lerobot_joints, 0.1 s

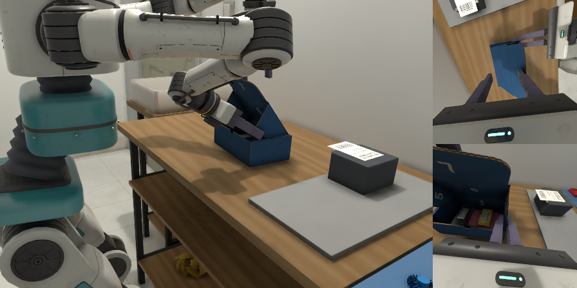R joints 93 28 -121 128 -162 87 117, 505 -104 877, 84 0 -55, 1 -100 0, 10. L joints 97 -2 -73 56 81 -105 -33, 549 -18 1019, 9 0 -100, -100 -1 -9, 72. Torso joints 321. Base. Camera -17 -884 1189, 43 83 -35, 89 -45 3
{"right_j1.pos": 92.6, "right_j2.pos": 28.4, "right_j3.pos": -120.9, "right_j4.pos": 128.2, "right_j5.pos": -162.5, "right_j6.pos": 86.7, "right_j7.pos": 117.0, "right_grip.pos": 8, "left_j1.pos": 96.5, "left_j2.pos": -1.6, "left_j3.pos": -72.7, "left_j4.pos": 56.1, "left_j5.pos": 81.2, "left_j6.pos": -105.1, "left_j7.pos": -32.8, "left_grip.pos": 56, "t1.pos": 320.7, "forward.pos": 0.0, "left.pos": 0.0, "turn_left.pos": 0.0}

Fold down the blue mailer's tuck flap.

{"right_j1.pos": 92.6, "right_j2.pos": 28.5, "right_j3.pos": -120.9, "right_j4.pos": 128.2, "right_j5.pos": -162.7, "right_j6.pos": 86.5, "right_j7.pos": 117.0, "right_grip.pos": 2, "left_j1.pos": 96.5, "left_j2.pos": -1.6, "left_j3.pos": -72.7, "left_j4.pos": 56.1, "left_j5.pos": 81.2, "left_j6.pos": -105.1, "left_j7.pos": -32.8, "left_grip.pos": 56, "t1.pos": 320.7, "forward.pos": 0.0, "left.pos": 0.0, "turn_left.pos": 0.0}
